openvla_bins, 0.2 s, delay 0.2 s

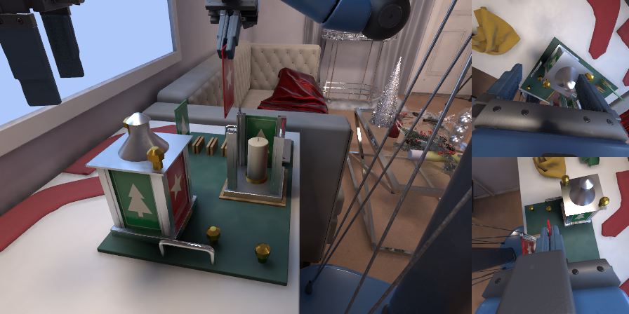R -18 -200 500, -14 97 -21, -98 -10 17, 6. L -209 -92 316, -3 85 53, -23 -52 82, 94. Base. Camera 1179, 0 -86 -51

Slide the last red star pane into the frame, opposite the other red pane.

129 135 130 128 128 128 0 128 128 128 128 128 128 255 128 128 128
